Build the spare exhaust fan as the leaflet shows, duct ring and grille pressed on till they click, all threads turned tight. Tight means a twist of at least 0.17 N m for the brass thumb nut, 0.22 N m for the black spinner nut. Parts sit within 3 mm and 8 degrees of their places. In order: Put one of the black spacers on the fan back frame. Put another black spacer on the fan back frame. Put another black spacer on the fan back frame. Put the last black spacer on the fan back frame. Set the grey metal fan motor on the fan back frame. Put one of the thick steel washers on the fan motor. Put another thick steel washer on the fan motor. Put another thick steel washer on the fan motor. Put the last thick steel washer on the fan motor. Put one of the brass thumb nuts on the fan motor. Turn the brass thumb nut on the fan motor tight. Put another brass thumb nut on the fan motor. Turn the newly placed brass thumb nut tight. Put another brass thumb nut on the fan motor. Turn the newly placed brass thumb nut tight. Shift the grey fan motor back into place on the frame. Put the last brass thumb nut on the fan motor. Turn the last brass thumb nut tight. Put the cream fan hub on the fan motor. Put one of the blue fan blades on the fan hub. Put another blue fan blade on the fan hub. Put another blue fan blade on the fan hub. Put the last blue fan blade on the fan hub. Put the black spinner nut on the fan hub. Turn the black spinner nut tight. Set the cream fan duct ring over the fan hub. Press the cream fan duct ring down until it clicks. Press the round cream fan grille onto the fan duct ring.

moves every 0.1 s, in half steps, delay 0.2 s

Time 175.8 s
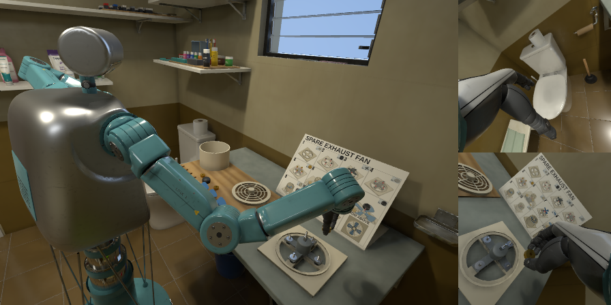C525 R579616381500600500558500581017t515530624i524563625m506561625e504598358 L369616558500600500472500404095t515512623i521394624m504394625e301533512

R500580500
R500564500
R500544500t500511497
R500528500t500509498m500497499
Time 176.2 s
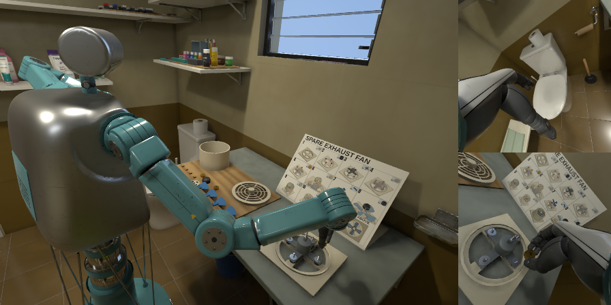C525 R579631381499600499559501581017t515530624i524563625m506561625e500603359 L369616558500600500472500404095t515512623i521394624m504394625e301533512

R500516500
hold
R500502500m500496499
hold
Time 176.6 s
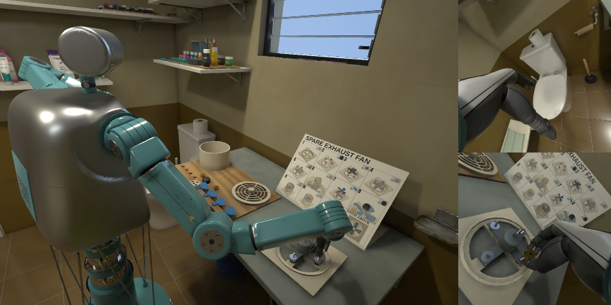C525 R579638381500600499559501581017t515530624i524563625m506561625e499605360 L369616558500600500472500404095t515512623i521394624m504394625e301533512

hold
R500506500
R501512498502498499500
R501514498
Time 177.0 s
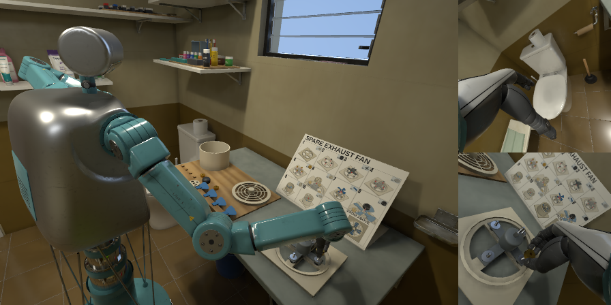C525 R579638381500600499559501581017t515530624i524563625m506562625e499605360 L369616558500600500472500404095t515512623i521394624m504394625e301533512

R500512500
hold
hold
R500500500
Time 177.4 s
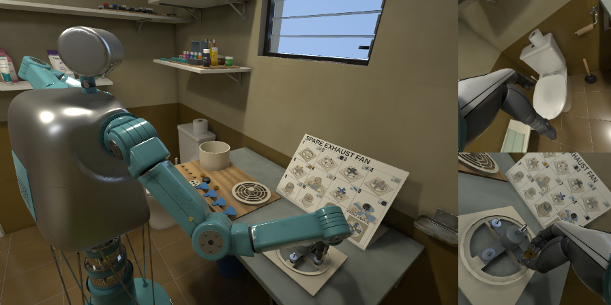C525 R579641381500600500558500581017t515530624i524563625m506561625e498606360 L369616558500600500472500404095t515512623i521394624m504394625e301533512

hold
hold
R500504500500476500500
R500508500500452500500
R502508501500442500500t501510497m500496498
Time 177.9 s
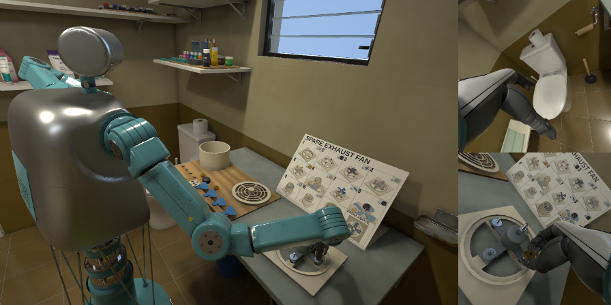C525 R579641381500600500557500582017t515530624i524563625m506561625e498606360 L369616558500600500472500404095t515512623i521394624m504394625e301533512

R502508501500444500500t501511497m500495498
R500506500500464500500t501513496i499494498
R499504502500492500500
R499506502500534500500t500511497i499495498
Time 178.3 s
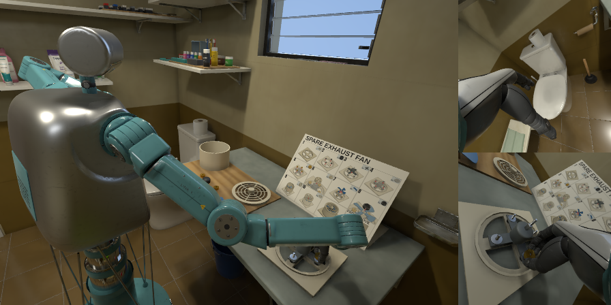C525 R579643381500600500521500598017t516530624i524563625m507561625e507596362 L369616558500600500472500404095t515512623i521394624m504394625e301533512

R499504502500568500500t501513496i499494498e440576486
R498504499500590500500i499495499
R498504499500600500500
R498504499500604500500e438566523
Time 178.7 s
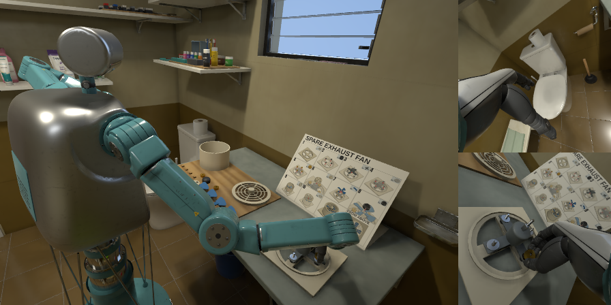C525 R579643381500600500548500588017t515530624i523562625m507561625e503601361 L369617558500600500472500404095t515512623i521394624m504394625e301534512

R498504499502604501500
R498504499500604500500
R499504502500604500500t502512497
R499504502501604498500t501505499i500498499m500498499e491526580
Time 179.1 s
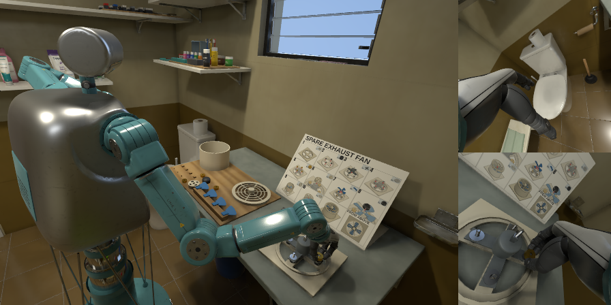C525 R579643381499600500595500533017t515530624i523562625m507561625e490615364 L369616558500600500472500404095t515512623i521394624m504394625e301533512

R499504502501602498500t500499500i500501500m500501500
R499502502498544499500t500499500
R501502502498466499500t500499500i500502500m500502500
R500500500500416500500t501498500i500503500m500502500
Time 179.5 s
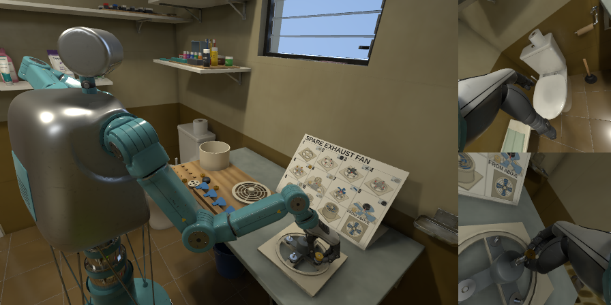C525 R579644381500600501594500465020t514528624i524563625m507563625e488620379 L369617558500600500472500404095t515512623i521394624m504394625e301534512

R501498498500400500500
R500498500500398500500
R500498500502398499500t500501500
R501498498502398499500t500501500m500502500e542448458
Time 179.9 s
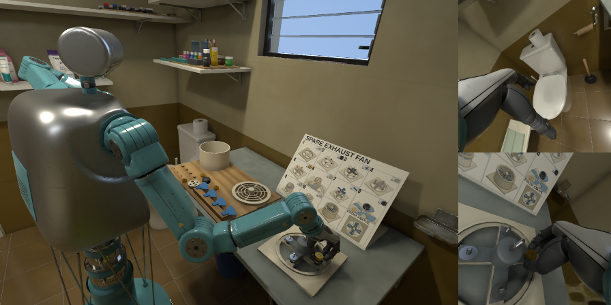C525 R579644381499600499597501522024t515526624i524566625m507565625e488618370 L369616558500600500472500404095t515512623i521394624m504394625e301533512

R502498499502398501500m500499500
R502498501502400501500t500501500
R502498501500404500500t501505499i500498500m500497499
R501498498501448498500t501510498i500496499m499496498
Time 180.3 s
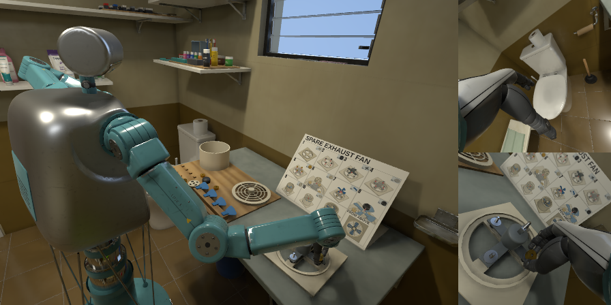C525 R579644381499600500557501582024t515527624i524566625m507565625e496608360 L369616558500600500472500404095t515512623i521394624m504394625e301533512

R501498498501520498500t501514497i499494499m499495498
R500500500500574500500e440568490
R500500500500596500500t500512497m500495499
R500500500501602498500t501512497i500496499m500494499
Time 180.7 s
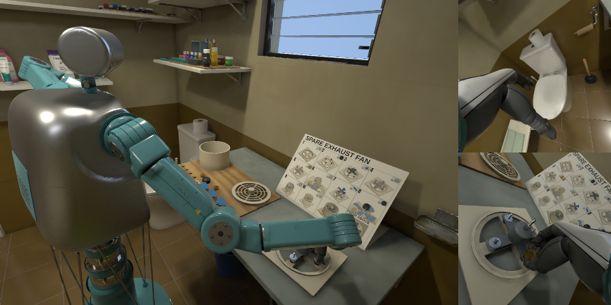C525 R579644381500600500542500591018t516530624i523563625m506562624e503600360 L369616558500600500472500404095t515512623i521394624m504394625e301533512

R500500500501604498500m500494498e445560529
R500500500501606498500
R502500501501606498500
R500500500501606498500t501508498i499498499m500496499
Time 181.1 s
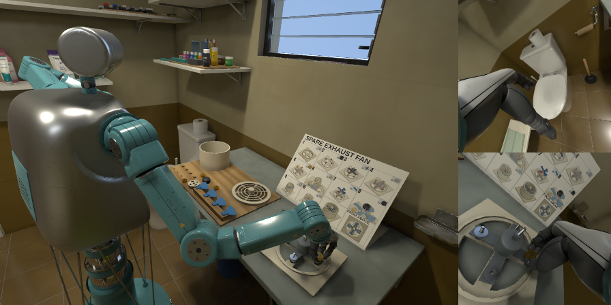C525 R579644381499600500591501540017t515530624i524562625m506562625e491614362 L369616558500600500472500404095t515512623i521394624m504394625e301533512

R500500500501606498500t500501500i499500500m500499500
R500498500499574498500t500499500i500501500m500501500
R500500500498498499500t500499500i500502500m500502500
R501500498498432499500t501498500i501503500m500502500
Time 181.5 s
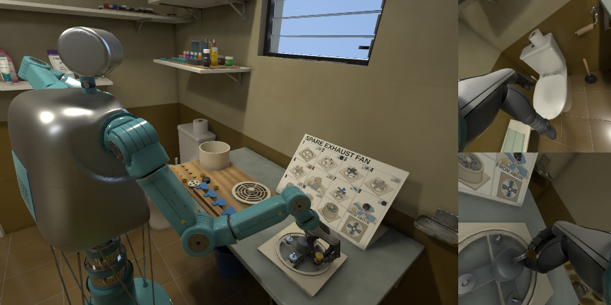C525 R579644381500600501595500470019t514529624i523562625m506563625e488620375 L369616558500600500472500404095t515512623i521394624m504394625e301533512

R499498496501404498500
R501498498501400498500i500501500
R501498498501398498500m500501500e522462442
R501498498502398501500i500501500m500501500
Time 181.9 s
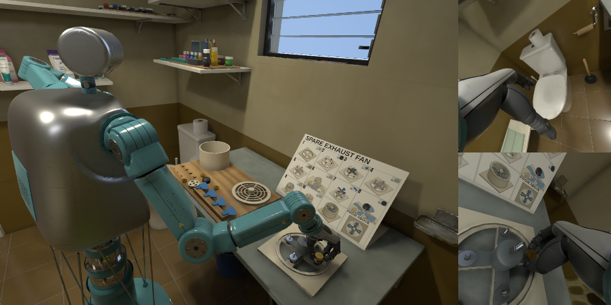C525 R579644381500600500599500515023t515527625i524565625m506565625e488618369 L369616558500600500472500404095t515512623i521394624m504394625e301533512

R501498498502398501500m500502500
R500498500502400499500t500504500i500498501m500497500
R502498501502404499500
R500498500500424500500t500502500i500499500m500499500
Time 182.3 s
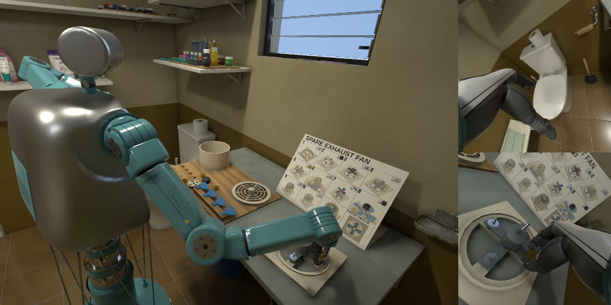C525 R579644381500600499563501578025t515527625i524566625m506567625e495608359 L369616558500600500472500404095t515512623i521394624m504394625e301533512

R501498498500490500500t500505498m500500499
R500500500500554500500t500509498i500499499m500498499e455552490
R498500499500590500500t500514496i499496499m500496498
R500500500501600498500i499496499
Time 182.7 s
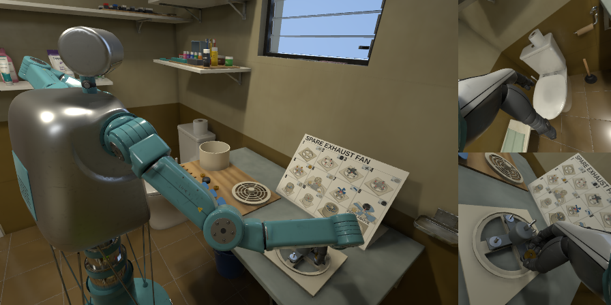C525 R579644381500600500537500593021t516529624i524564625m506564625e505598359 L370617558500600500472500404095t515512623i521394624m504394625e301533512

R502500501501604498500t503512497i499495499m500495499
R502498501501604498500t503512497e457552538
R502498501501604498500
R502498501500604500500t502510498m500497499
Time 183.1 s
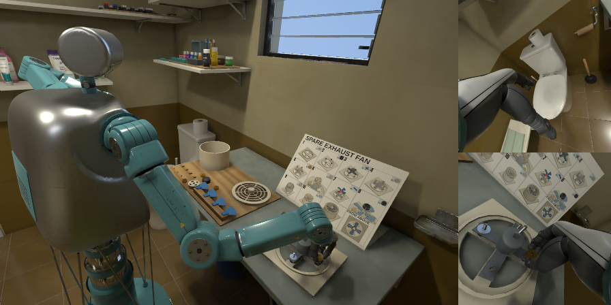C525 R579644381500600500589500546017t514531624i523564625m506562624e491612359 L369616558500600500472500404095t515512623i521394624m504394625e301533512

R502498501498604499500t501504499i500499499m500499499
R502498501499600498500t500499500i500501500m500501500
R502498501499566498500i500502500m500502500
R502498501499528498500t501499500i500502500m500502500
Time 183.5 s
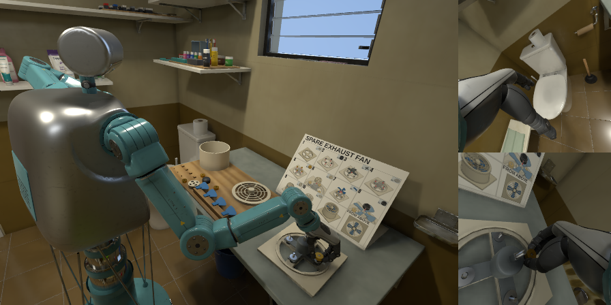C525 R579644381499600500597501475018t514530624i524564625m506562625e488619372 L369616558500600500472500404095t515512623i521394624m504394625e301533512

Rt501499500m500502500
hold
hold
R500500500499460502500t501500499
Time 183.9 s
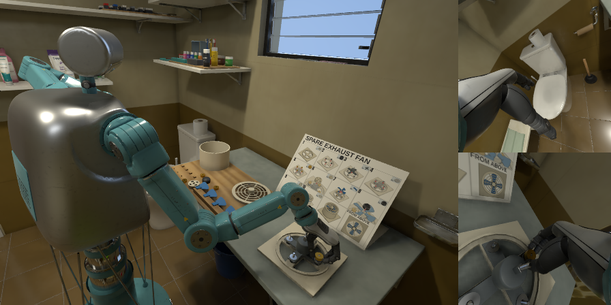C525 R579644381501600500589499455023t514528624i524566625m506565625e489619378 L369616558500600500472500404095t515512623i521394624m504394625e301533512

R500500500499418502500
R499500498500400500500
R501498498502398499500
R500498500502396501500
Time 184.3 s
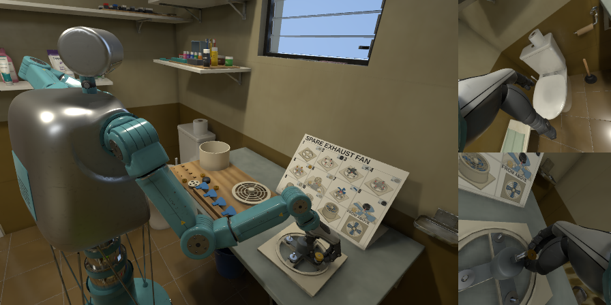C525 R579644381500600499600500491023t514527624i524566625m506565625e488619372 L369616558500600500472500404095t515512623i521394624m504394625e301533512

R500498500500396500500e533454453
R501500498502398499500
R500500500502398501500t501501501i500499501m500498501
R500498500502402501500t501503501i500497501m500497501
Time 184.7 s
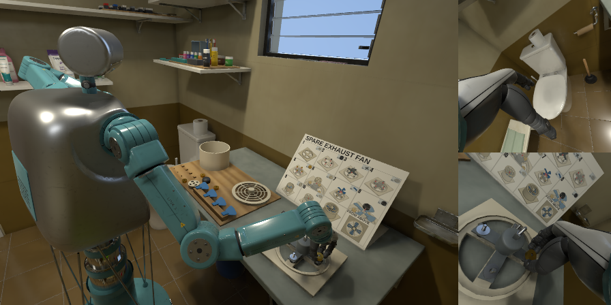C525 R579644381500600499580501561023t515527624i524566625m506565625e491612359 L369616558500600500472500404095t515512623i521394624m504394625e301533512

R502498501502410501500t500499500i500501500m500501500
R502498501501468498500t500503499i500500499m500500499
R501498498500540500500t500508498i499498499m500498498
R497502497500584500500t501513497i499495499m500495498e432572482
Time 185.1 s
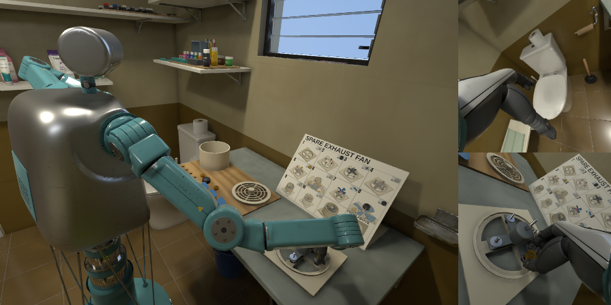C525 R579644381500600500527500596023t515527624i524565625m506564625e505597359 L369616558500600500472500404095t515512623i521394624m504394625e301533512

R498500499500598500500
R499500502500602500500t503511497i500495499m500495499
R499500502501604498500e452556526
R500500500501604498500
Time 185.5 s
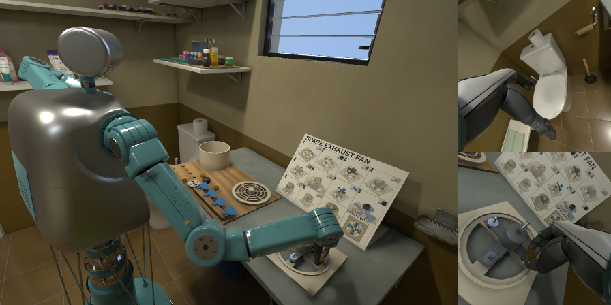C525 R579644381499600499575501566017t514530624i523563625m506562624e495607357 L369616558500600500472500404095t515512623i521394624m504394625e301533512

R499498502501604498500
R501500502500604500500t501505499i500498499m500498499
R501500502500602500500t499500500i499500500m500500499
R501498502499552498500t500499500i500501500m500501500
